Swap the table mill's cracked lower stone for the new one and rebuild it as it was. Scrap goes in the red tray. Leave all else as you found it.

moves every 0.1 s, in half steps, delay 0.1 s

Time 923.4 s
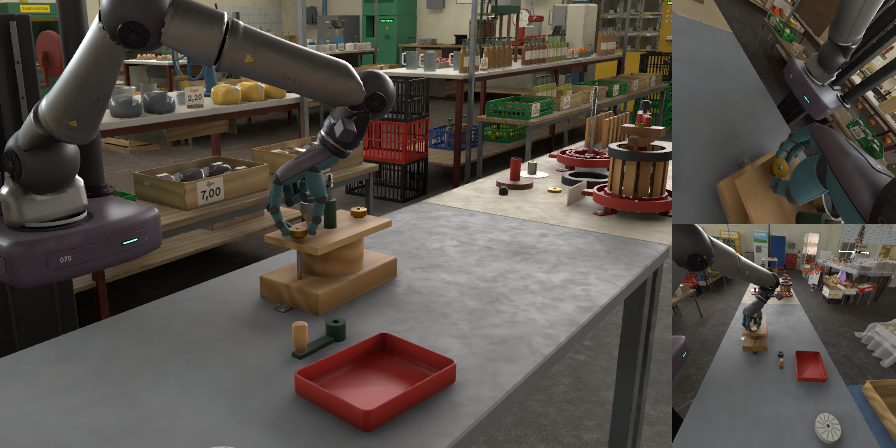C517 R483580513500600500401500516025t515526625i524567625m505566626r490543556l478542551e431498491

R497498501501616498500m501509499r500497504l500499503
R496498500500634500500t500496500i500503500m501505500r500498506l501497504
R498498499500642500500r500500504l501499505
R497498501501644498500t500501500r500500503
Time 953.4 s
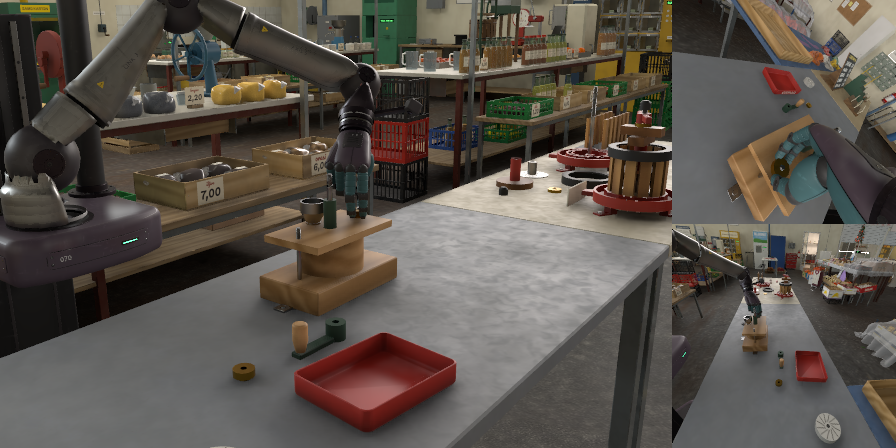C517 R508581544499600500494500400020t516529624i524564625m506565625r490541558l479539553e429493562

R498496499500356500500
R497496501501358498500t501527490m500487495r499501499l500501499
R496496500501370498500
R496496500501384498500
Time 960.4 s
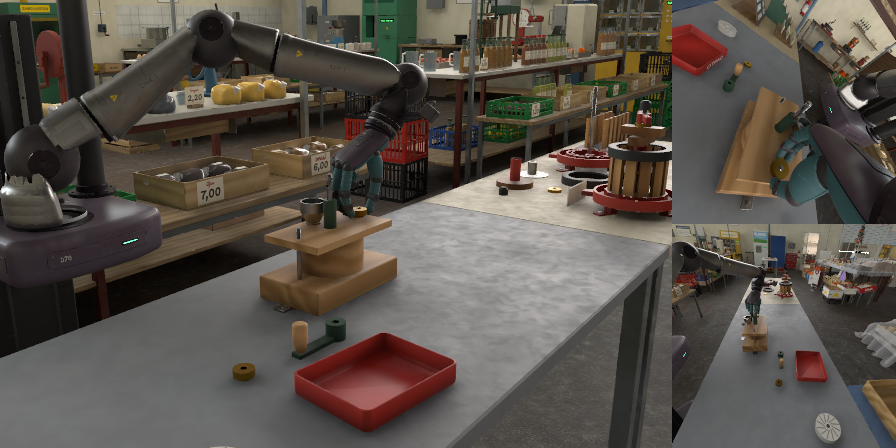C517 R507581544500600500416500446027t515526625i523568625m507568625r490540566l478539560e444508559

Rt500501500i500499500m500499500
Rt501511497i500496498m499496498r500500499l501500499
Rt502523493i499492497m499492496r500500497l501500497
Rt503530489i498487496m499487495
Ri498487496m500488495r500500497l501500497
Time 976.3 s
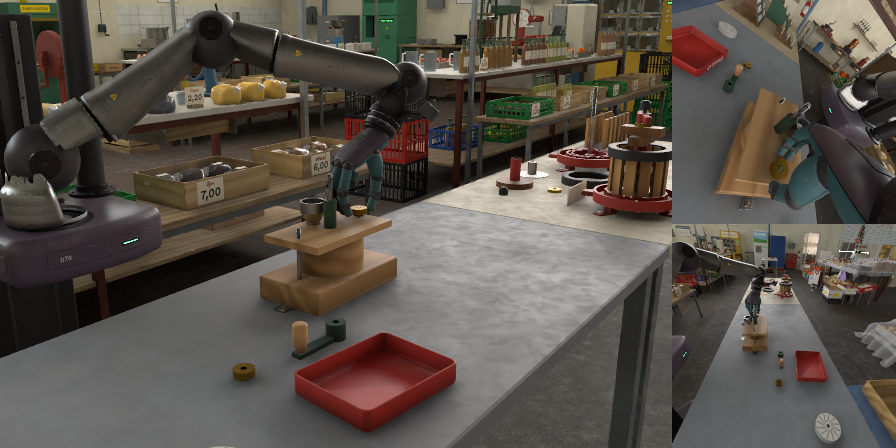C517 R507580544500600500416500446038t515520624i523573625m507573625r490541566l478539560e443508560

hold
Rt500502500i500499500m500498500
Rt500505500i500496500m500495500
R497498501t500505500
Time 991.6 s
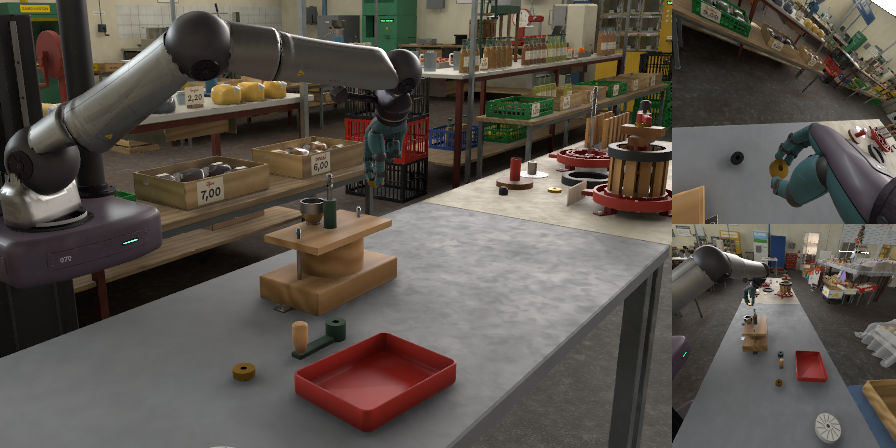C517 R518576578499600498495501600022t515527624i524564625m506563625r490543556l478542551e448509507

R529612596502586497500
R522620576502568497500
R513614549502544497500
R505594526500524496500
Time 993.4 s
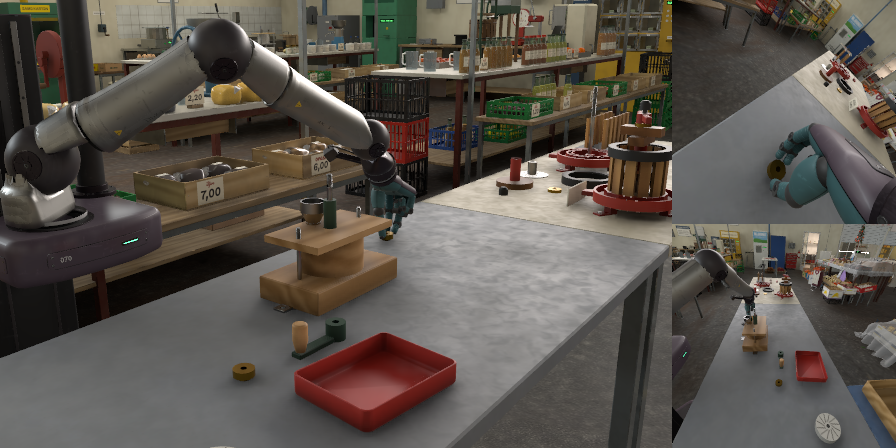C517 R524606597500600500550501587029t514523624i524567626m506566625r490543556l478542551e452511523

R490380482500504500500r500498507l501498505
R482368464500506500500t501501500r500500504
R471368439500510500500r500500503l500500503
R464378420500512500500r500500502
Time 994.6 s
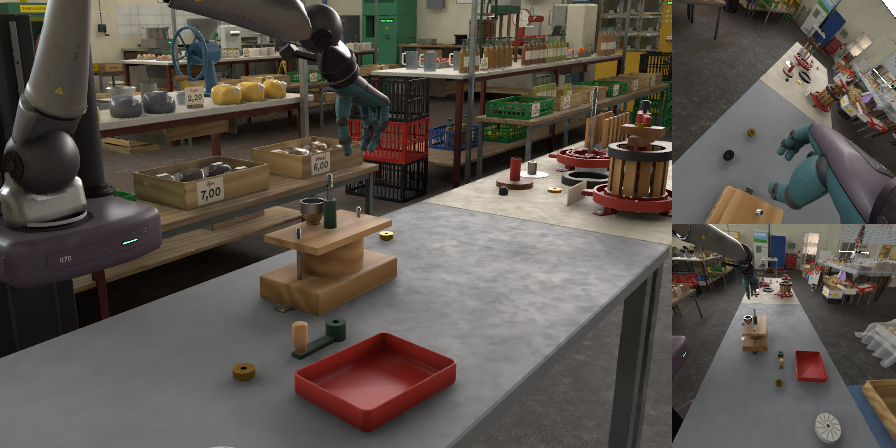C517 R506555556500600500568500573038t515520624i524573626m506573625r490540566l479539560e410477507

R444502376500520500500
R451528391499518502500
R465562426499512502500
R481584458
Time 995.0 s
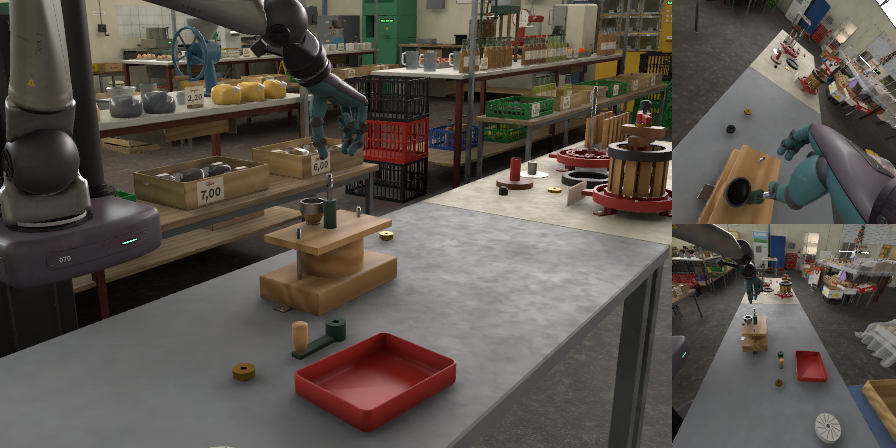C517 R497554534500600500577500564038t515520624i524573626m506573625r490540566l479539560e395472505

R490590485
R496584495
R496564500
R497544501
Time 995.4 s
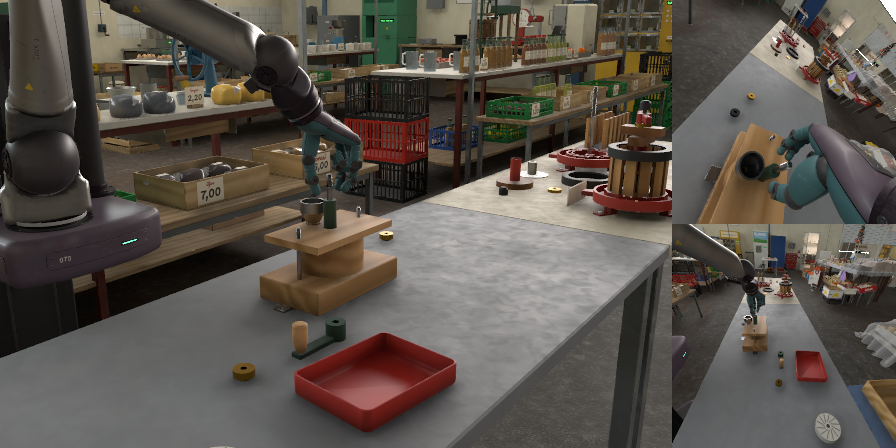C517 R495569529499600500579500562038t515520624i524573626m506573625r490540566l479539560e398475500

R496522500
hold
R497500501
hold
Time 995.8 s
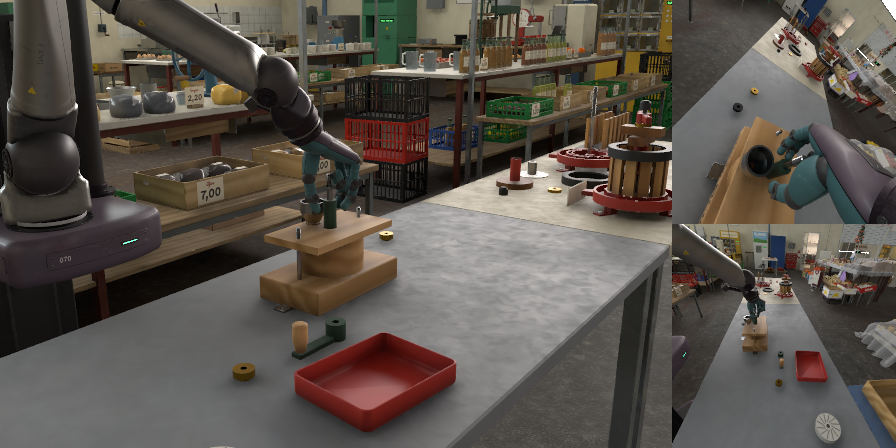C517 R495575529500600500579500562038t515520624i524573626m506573625r490540566l479539560e401476498

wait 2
Rt500505500i500494500m500495500
hold
Rt500505500i500494500m500495500
Rt500505500i500494500m500495500
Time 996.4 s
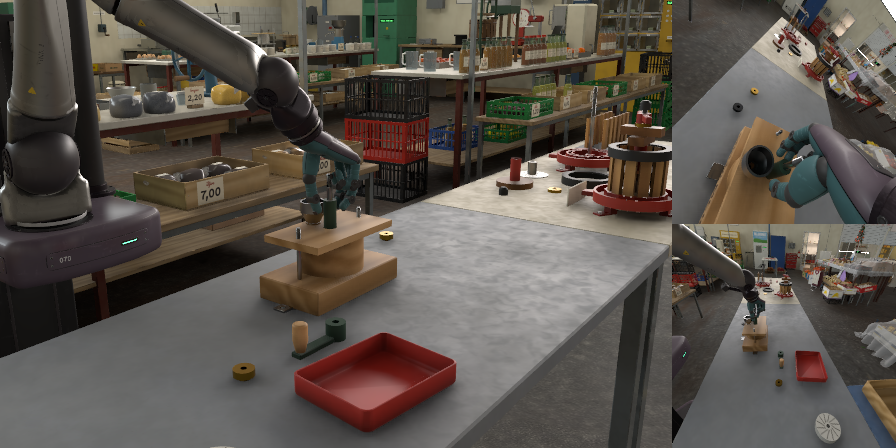C517 R495575529500600500579500562030t515524624i524569626m506570625r490540566l479539560e401476498

Rt500504500i500494500m500495500
Rt500504500i500494500m500495500
Rt500504500i500494500m500495500
Rt500505500i500494500m500495500
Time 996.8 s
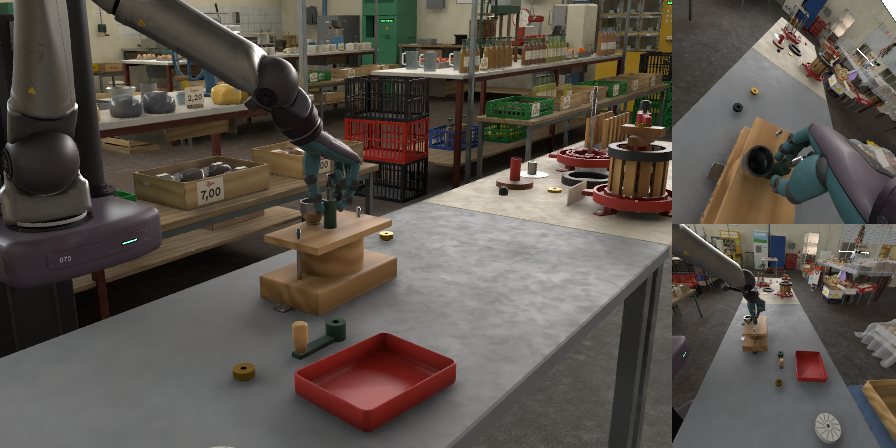C517 R495575529500600500579500562019t515529625i524562626m506564625r490540566l479539560e401476498

Rt500505500i500497500m500501500
Rt500507497i499496498m500497498l500500499
Rt501515495i498492497m500493497r500500497l500500498
Rt501518493i498490496m499490496l501500497
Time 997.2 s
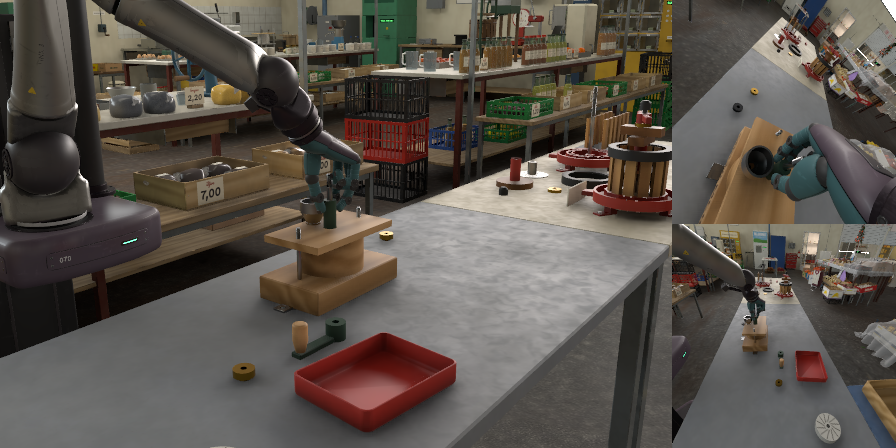C517 R495575529500600500579500562015t515531625i525559626m506563625r490540566l479539559e401476498

Rt501514496i498493497m499493497r500500497
R498492499r500500497l501501497
R498486499m500493497
R498482499t502514495i498492497r500500497l500500498
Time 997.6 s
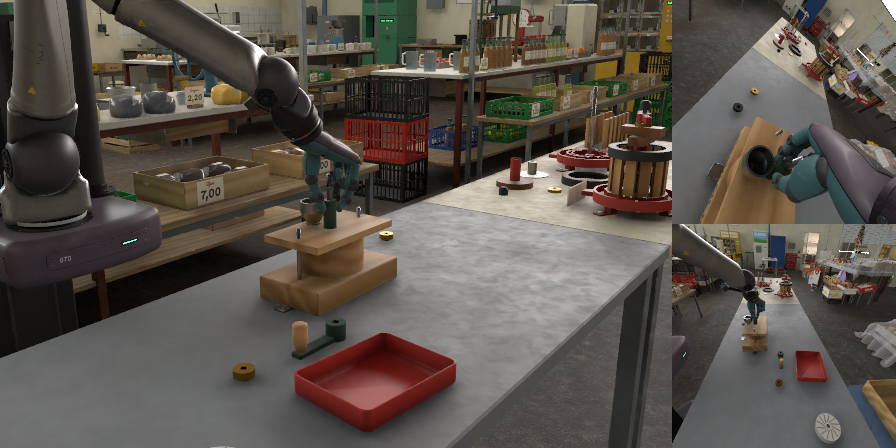C517 R495575529500600500578500562013t515532624i524558625m506561625r490540562l479539556e401476498

R498480499t502516494i498491497m500492497r500501497l500500498
R498474499t502518494l500500498
R498462499t501519493i498490496m500491496r500501497l500501498
R497438498i498489496m500490496
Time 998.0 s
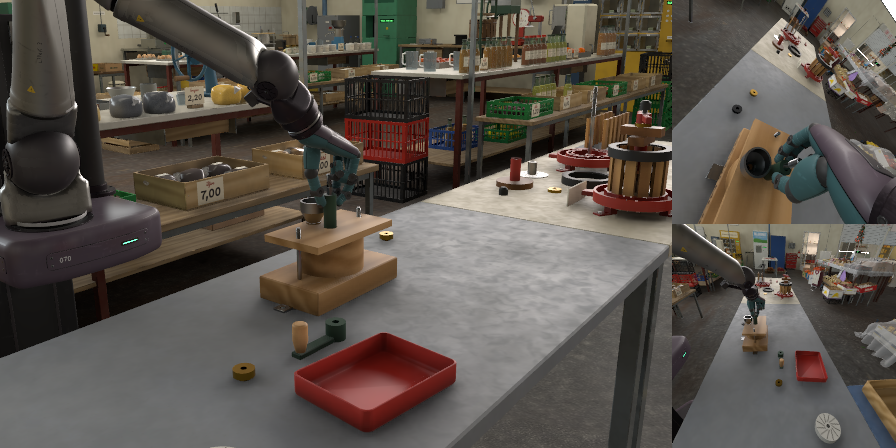C517 R495572529500600500578500562013t516532624i523559625m506562625r490541559l479540553e400476499

R497418498r500501498l500501499
R497404501l500501499
R498398499r500501499
R498398499
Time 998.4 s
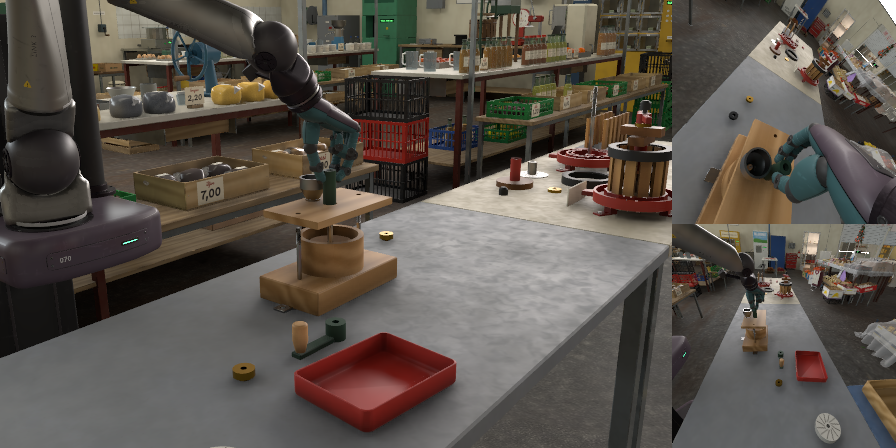C517 R495560529500600500579500562012t516533624i523559625m507561625r490542556l478541552e394473503

R499402497
R511418490500502500500
R527440479
R554474460500504500500
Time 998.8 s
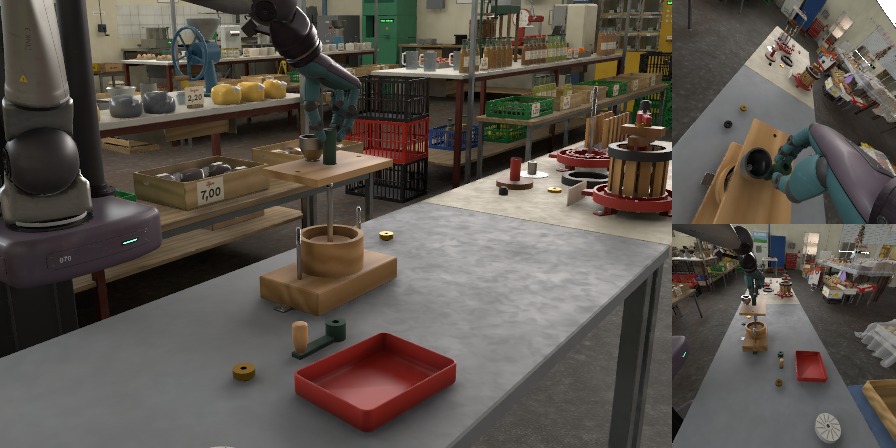C517 R495543528500600500579500562012t515533624i523558625m507561625r490542556l478541551e390470508

R577506446500506500500
R589536437
R589556437500506500500
R582570440500506500500
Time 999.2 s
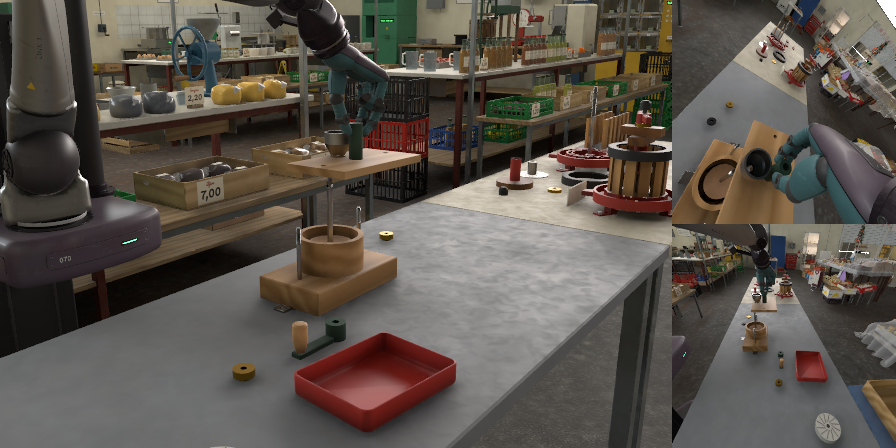C517 R508543520500600500580501559012t515533624i523558625m507561625r490542556l478541551e401475501

R578580444500506500500
R570590449
R564598454499504497500
R554606460499504497500
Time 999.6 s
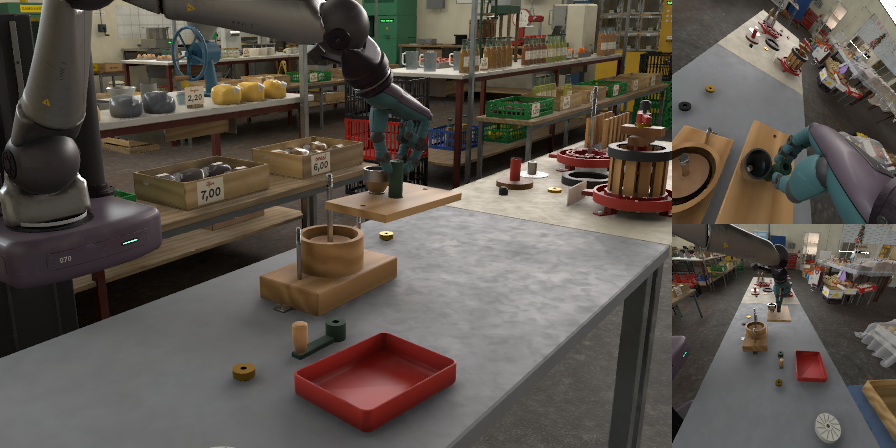C517 R522557510499600500582501557012t515533624i523558625m507561625r490542556l478541551e416486492

R545610467499504497500
R534614474
R523614481500502500500
R512598488
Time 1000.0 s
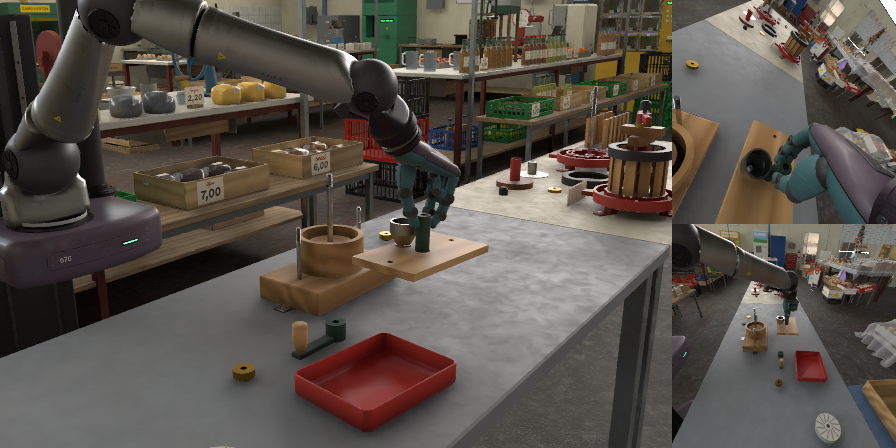C517 R532577503499600500583501555012t515533624i523558625m507561625r490542556l478541551e427497486

R505576496
R500550500
R497534501
hold
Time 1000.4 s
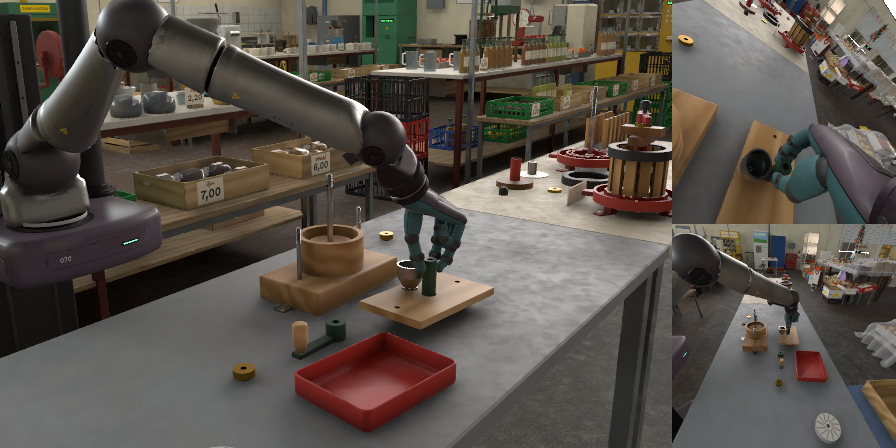C517 R534593502499600500584501555012t515533624i523558625m507561625r490542556l478541551e432505483

R497504498
hold
hold
Ri499490497m499490495r499501500l500501500
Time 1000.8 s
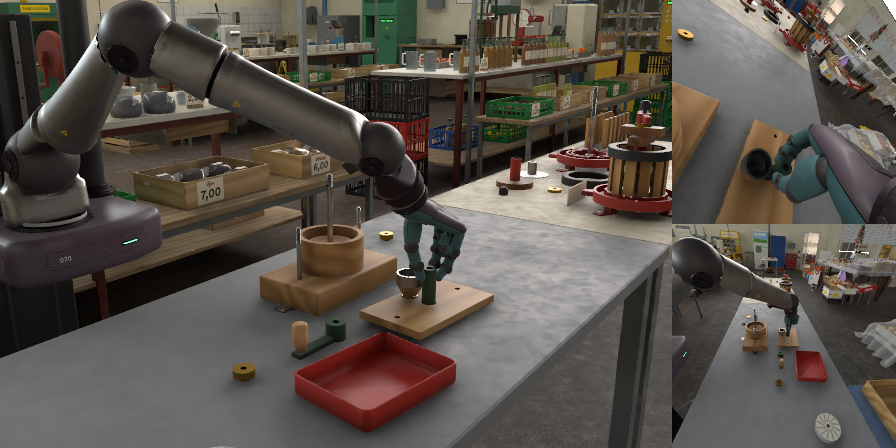C517 R533596502499600500584501555012t515532624i523558625m507561625r490542556l478541551e433506482

R497498501t501514496i499493498m499492497
Rt500505499i499498499m500497499r500500499l501500500
R497494501t500499500i499501500m501501500r501499500l500499500
R497484501t500498500i500504500m501504500
R498468499t500496500i500505500m500505500
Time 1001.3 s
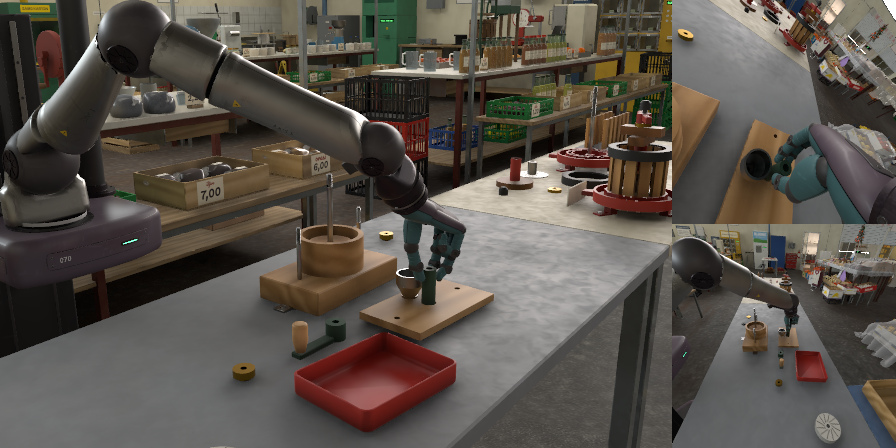C517 R533596502499600500584501555015t515531624i523559625m506562625r490542556l478542551e433506482

R498438499t500486500i500517500m500514500r500498503l501499504
R498412499i500514500m500512500r499499506l501499503
R497394501t500492500m500508500l500500504
R493386503500502500500r500500503l500499504
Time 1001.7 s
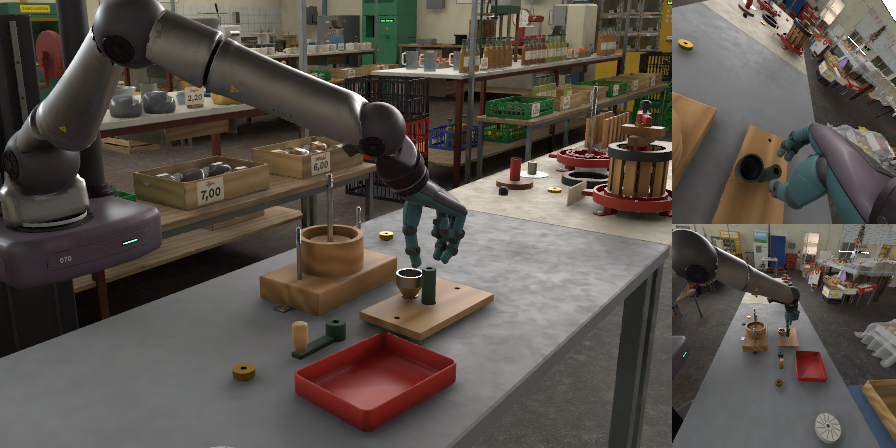C517 R534587502499600500584501555039t515519624i523573626m507574625r490540559l478540554e430502484

R482382510503506502500r500500502l501499504
R463382522510512506500r500500502l501499503
R437394539520520510500r500500502
R413410556525530513500r500500502l500500501
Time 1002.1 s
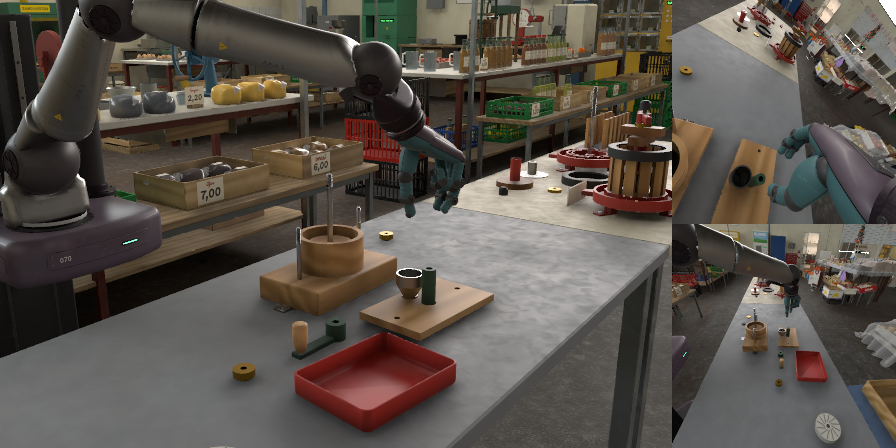C517 R532569503499600501585501553044t515517624i523576625m507576625r490540563l479539558e424493489

R396432566531536514500r500500502l500500501
R385452571536540514500
R382478574538540514500
R384498573538538511500
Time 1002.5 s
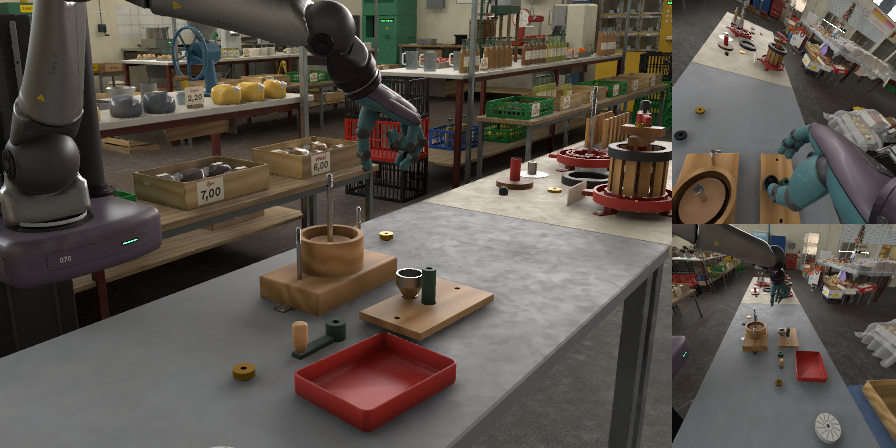C517 R514553515493598521594500534044t515517624i523576625m507576625r490540565l479539560e408480495

R401524560533532508500
R425548544523524504500
R458572524514514504500
R480590509506506501500
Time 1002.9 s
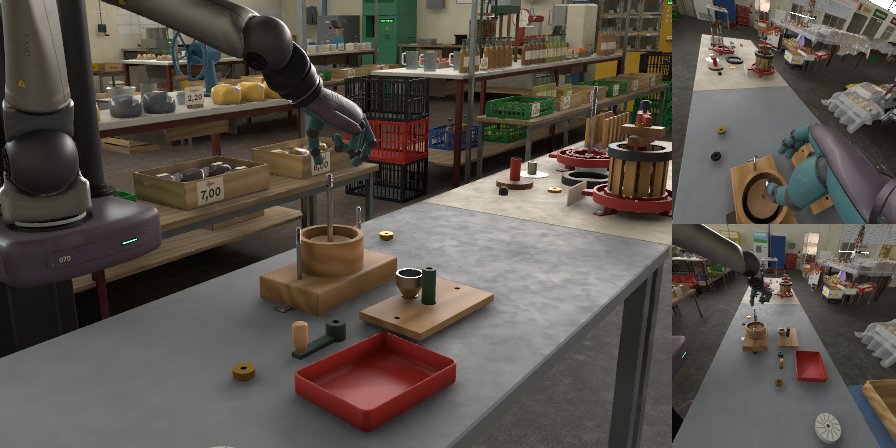C517 R497556527495591541599500513044t515517624i523576625m507576625r490540566l479539560e393473502

R495598501
R497596501
R497578501
R497556501
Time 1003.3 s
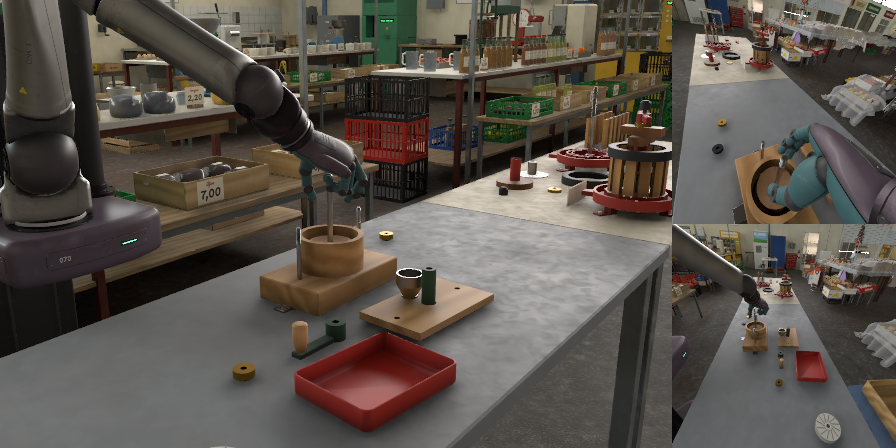C517 R495572528495590544599500511044t515517624i523576625m507576625r490540566l479539560e398477494

R496530500
hold
hold
hold
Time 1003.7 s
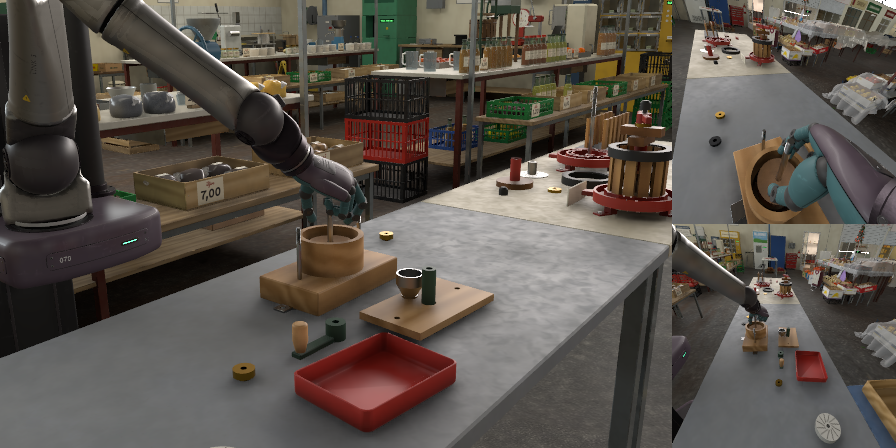C517 R495580529495590544599500511044t515517624i523576625m507576625r490540566l479539560e401480489

Ri500501500
Rt500494501i500509500m500503500r500500501
Rt499477500i500527496m499518499r499501515l501499504
Rt498461492i499540489m499533494r497523541l499506529
Rt500458484i497538486m498545485r496566544l494540545
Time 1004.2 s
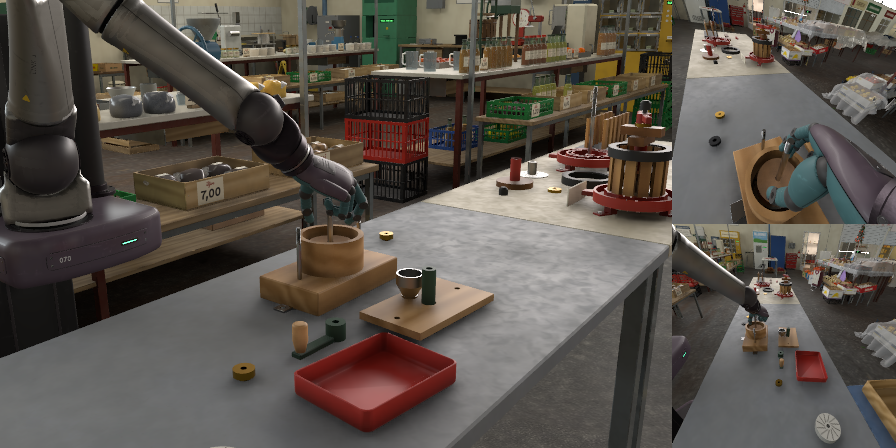C517 R495580529495590544599500511061t515509626i523587625m507582625r490540570l479539561e401480489

Rt498469483i498528485r498585521l488577525
Rt501485488m498518491r500564497l492574496
Rt501494494m499508495r502524492l495545479
Rr501510494l501514488
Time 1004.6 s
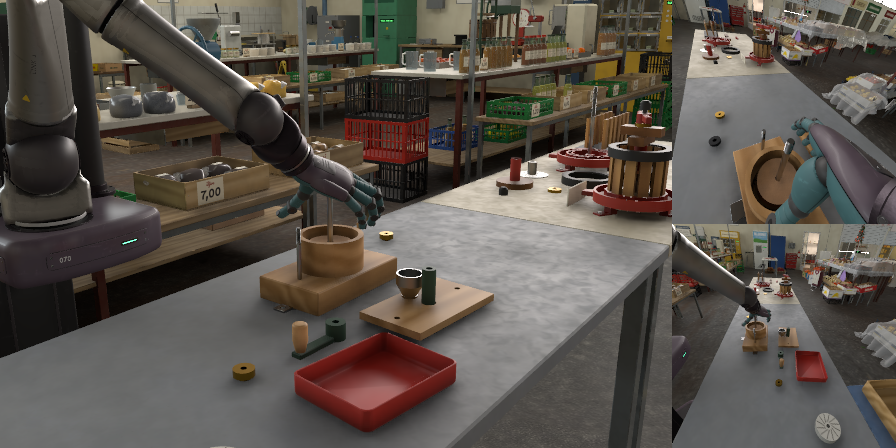C517 R495580528495590544599500511096t513465609i521628608m504626611r487621610l469608599e401480489

R497500501t501503503i500494505m500494505r500497504l503499501
R497510501t500512509i500488510m500488510r500492508l504492508
R497522501t500512509i500488510m500488509r500489509
R498540499t500509507i500494504m500494504r500495504l501497503
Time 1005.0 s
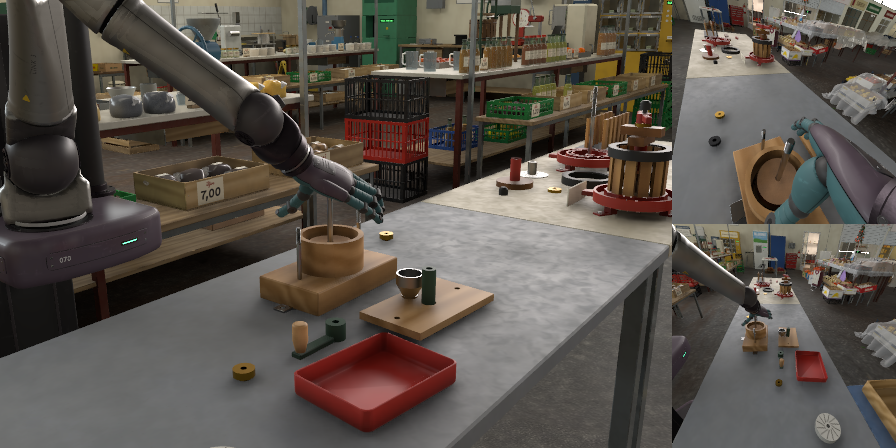C517 R495580529495590544599500511096t515468611i521624612m504623615r488624611l471618591e401481489

R498550499t500502502m500499500r500498502l500499501
R498548499t500500499i500497501m500498500
R497538501t500498498i500499501m500499500
R497522501t500501500i500499501m500500501
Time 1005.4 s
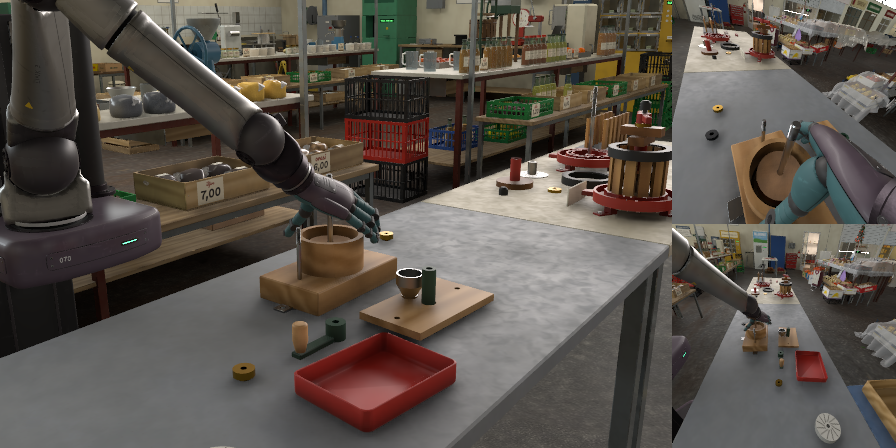C517 R495588528495590544599500511096t515476617i521617617m504617618r488618615l472615595e405485484

Rt500504502m500500501
Rt500512505i500494502m500496501
Rt500501501i499500500m500499500
Rt500497499i500501500m500501500
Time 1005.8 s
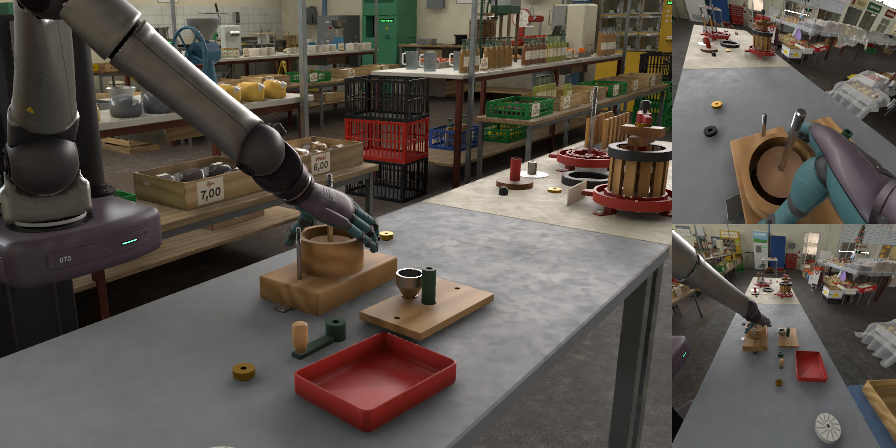C517 R495591529495590544599500511096t515480618i521615618m504616619r488618616l472615595e407487482

Rt500494498
Rt500502501i500497502m500496503r500493504l500495504
Rt500504502i500495503
Rt500504502m500495503r500493504l500495504
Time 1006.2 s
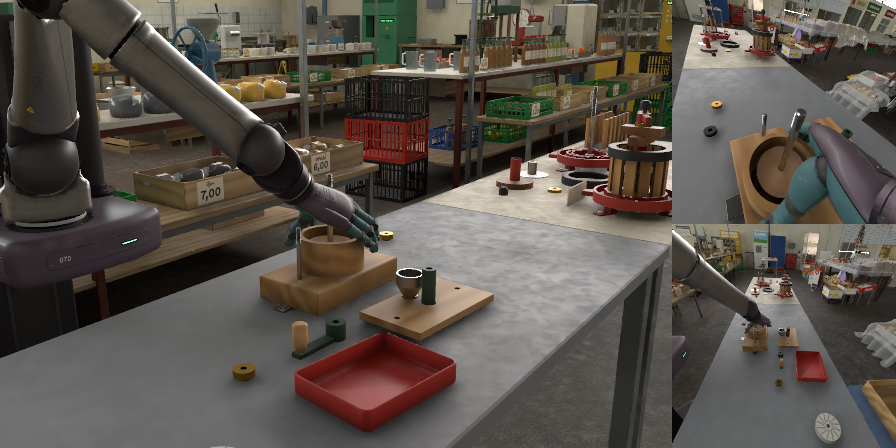C517 R495591529495590544599500511096t515478618i521615618m504616620r488616617l472613596e407487482

Ri500501500m500495503r500494503l500496503
Rm500495503r500494502l500493505
Rt500496498m500495502r500494501l501493504
Rt501503501i500496502m500499500r500499500l500497502
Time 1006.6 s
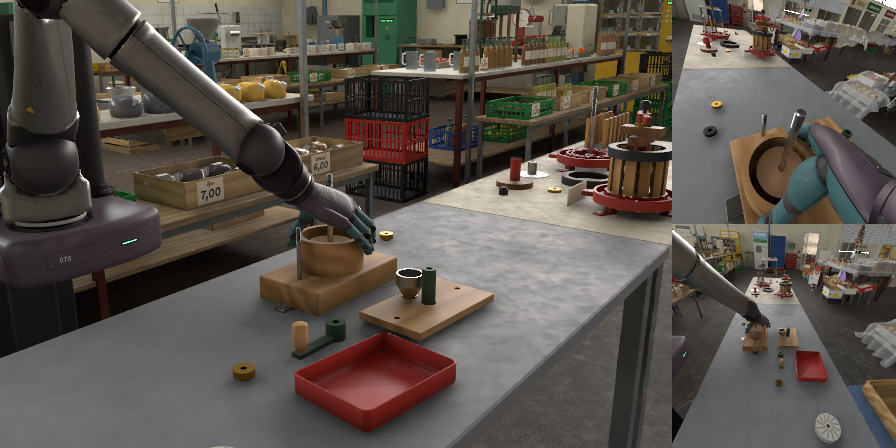C517 R495591528495590544599500511096t515482620i521614620m504609624r488607621l471606601e407487482

Rt500512504i500492503m500497500
Rt500520505i500489503m500495500
Rt500520505i500489504m500493501
R497498501t499517503i500489504m500491501
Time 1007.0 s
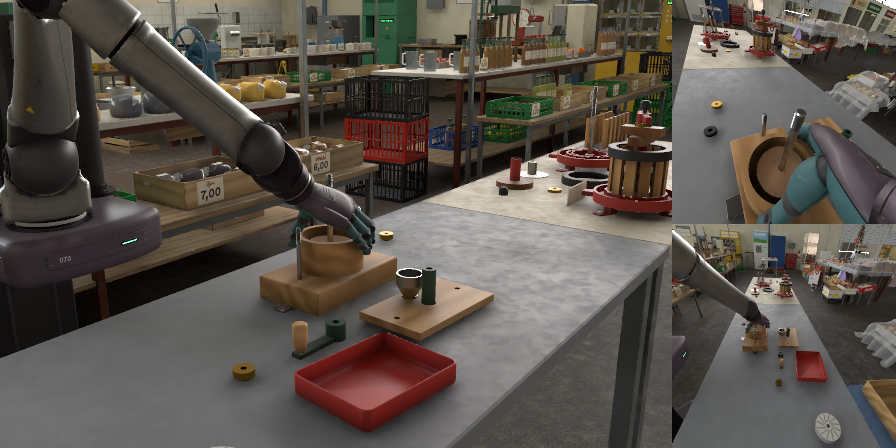C517 R495591528495590544599500511096t515485621i521612621m504609624r488606621l471603603e407487482

R499486502i499487504r500499500
R499468502
R500438500m501490501r500495501
R500410500
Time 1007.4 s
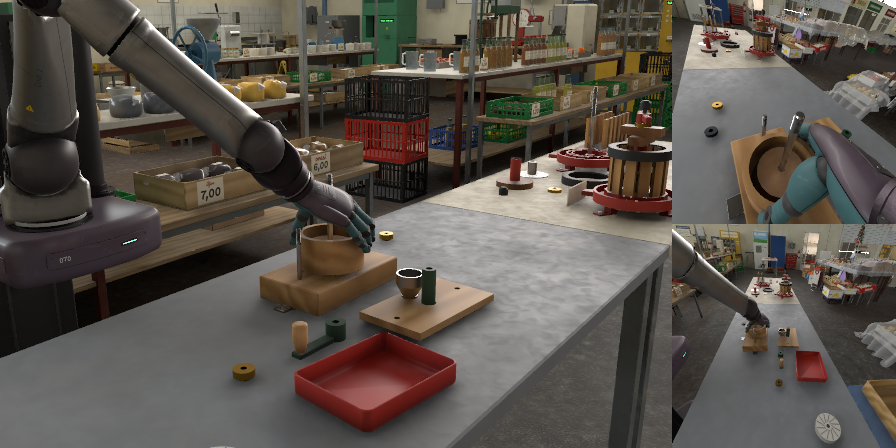C517 R495589528495590544599500511096t516487622i521612620m504610624r488606621l471603603e406486483

R498392499
R497384501t498514503m501489502r500497501
R497382501
R497382501
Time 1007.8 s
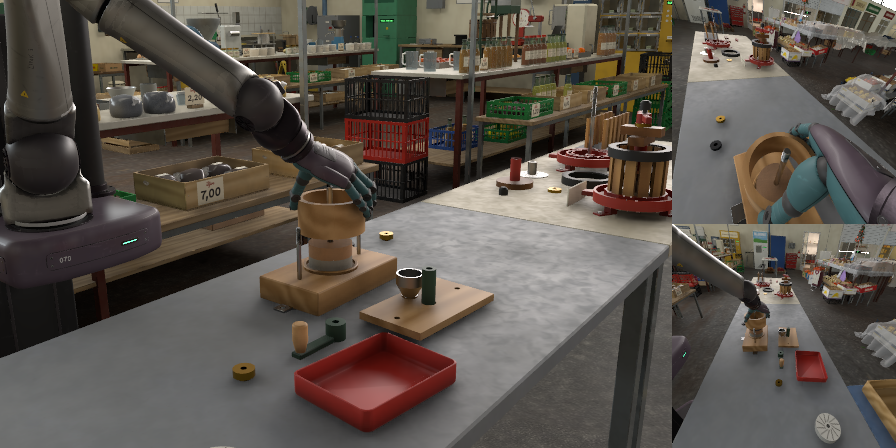C517 R495572528495590543599500511096t516487622i521612620m504610624r487606621l471603603e398477494

R496384500
R493390496
R483410481
R469436458t497515502i500488504
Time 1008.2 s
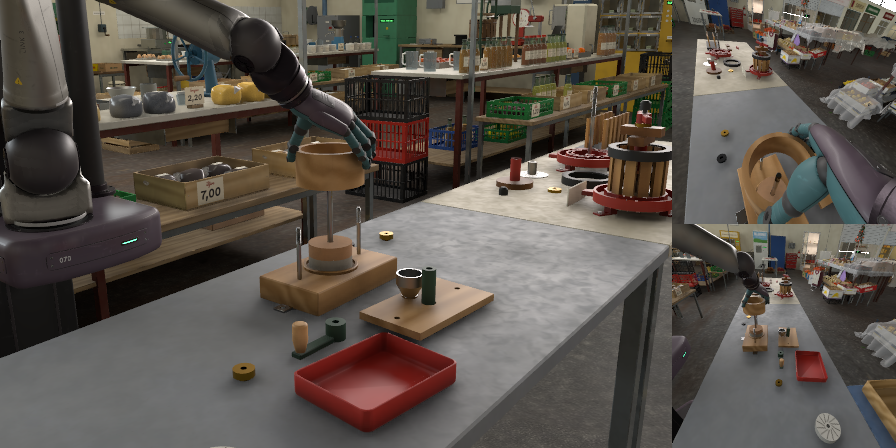C517 R495552528495590543599500511096t515485621i521611620m504609624r487605622l471603603e389471506

R445474428500498500500
R428506406500496500500
R419536394t497513502i499487504r501496501
R417554393502496501500
